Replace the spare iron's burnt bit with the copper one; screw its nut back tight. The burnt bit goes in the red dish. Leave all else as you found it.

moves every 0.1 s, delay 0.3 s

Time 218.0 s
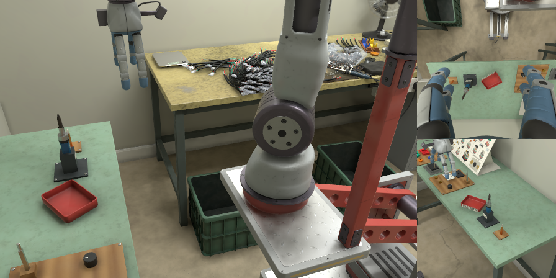C532 R454574448500600500530500405126t518426647i518574647m482574647r482426647e542487424

hold
R493503503500513500500t500504500i500496500m500496500r500504500
R483507509500532500500t500507500i500493500m500493500r500507500
R474511514499546500500t500510500i500491500m500490500r500509500
R471513516499551500500t500510500i500490500m500490500r500510500
R469514516500552500500t500508500i500490500m500490500r500510500
R470515516500553500500t500506500i500489500m500490500r500511500
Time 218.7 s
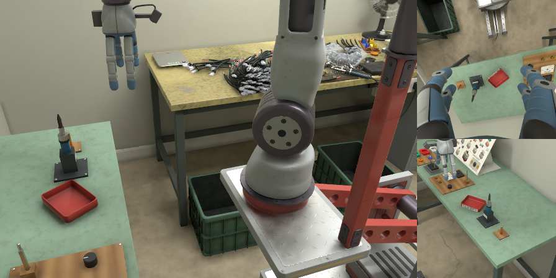C532 R448576451500600500493500400117t518434647i518566647m482566647r482434647e535487426

R472515515500553500500t500505500i500489500m500489500r500511500
R473515514500553500500t500506500i500489500m500489500r500511500
R473514512501552500500t500507500i500489500m500489500r500511500
R474515511501552500500t500508500i500489500m500489500r500511500
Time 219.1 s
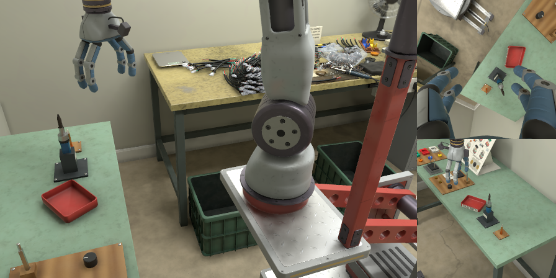C532 R435582458500600499427500431094t518443647i518553647m482553647r482447647e521488431

R475515509500553500500t500508500i500489500m500489500r500511500
R475515508500553501500t500508500i500489500m500489500r500511500
R474514506500553501500t500508500i500489500m500489500r500511500
R474514505500552500500t500508500i500489500m500489500r500511500
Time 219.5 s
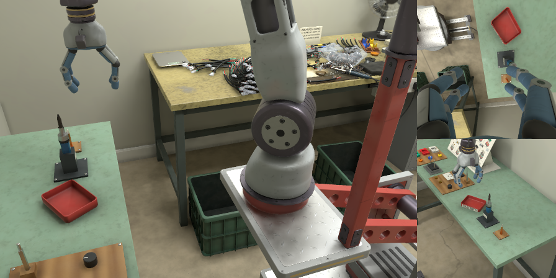C532 R425588462501600500400501499072t518453647i518540647m482540647r482460647e509491435

R473515504500552500500t500509500i500494500m500494500r500506500
R472515502500552500500t500510500i500495500m500495500r500505500
R475513500500552500500t500511500
R481509498500552500500t500506498i500489497m500489497r500511497
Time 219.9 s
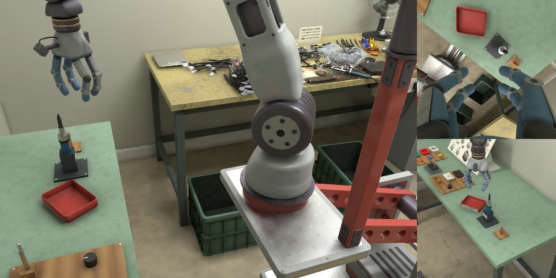C532 R414594464500600500425500567049t518463647i518528647m482528647r482472647e498496438

R489505498500539501500t500521493i500469487m500469487r500531487
R495502498500519501500t500502500i500502500m500502500r500498500
R499500499500505500500i500511503m500511503r500489503
hold
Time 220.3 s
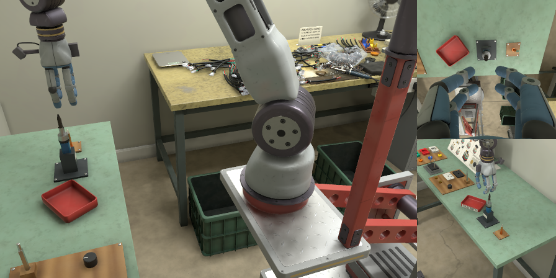C532 R406599464500600500484500599022t518477645i518515643m482515643r482485643e490500440

hold
R500506498500512500500
R500515494500530500500
R499524491500543500500
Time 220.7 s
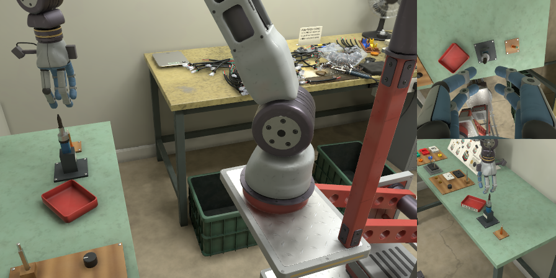C532 R405599464500600500488500599034t518475647i518525646m482525646r482475646e490500440

R498527490500547500500
R496529492500548500500
R495529492500548500500
R494529494500548500500
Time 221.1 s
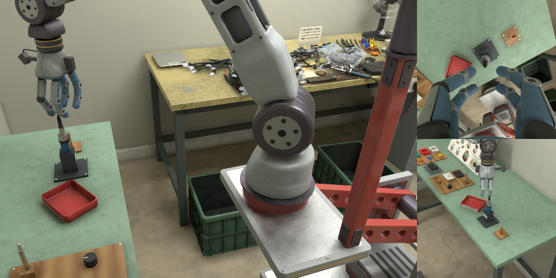C532 R405607461500600500539500592035t518474647i518525646m482525646r482475646e487501439

R494528495500548500500
R494525497500548500500
R493521498500547500500
R494514499500535500500t500504500i500497500m500497500r500503500
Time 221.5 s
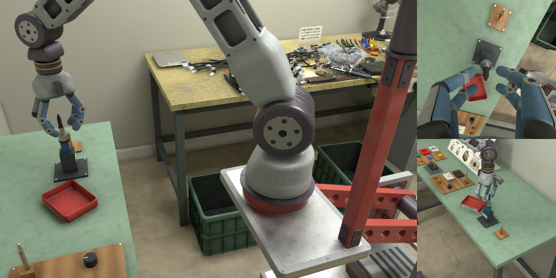C532 R403619458500600500588500547035t518474647i518525646m482525646r482475646e481505440

R497506500500517500500t500505500i500496500m500496500r500504500
R500501500t500505500i500496500m500496500r500504500
Rt500505500i500496500m500496500r500504500
R500500500500500500500t500505500i500496500m500496500r500504500
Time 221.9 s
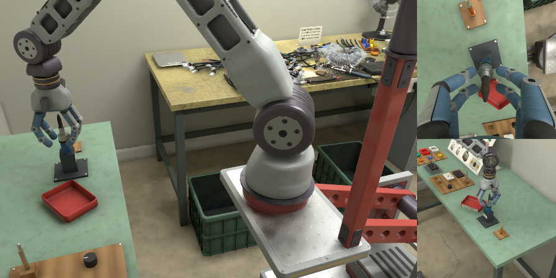C532 R401625457500600500600500501030t518478647i518523646m482523646r482477646e477508440

Rt500500499i500496500m500496500r500504500
Rt500499499i500496500m500496500r500504500
Ri500501500m500496500r500504500
R500499499i500501500m500496500r500504500
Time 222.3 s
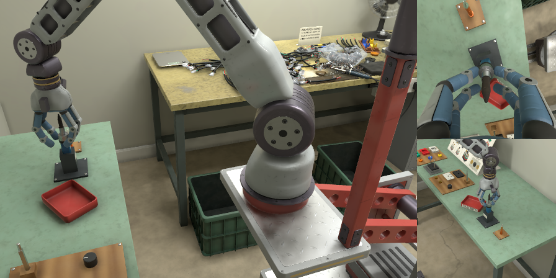C532 R400625458500600500600500500023t518481647i518520647m482519646r482481646e477508440

Rt500499500m500496500r500504500
R500499500500499500500m500496500r500504500
Rm500496500r500505500
Rm500495500r500505500
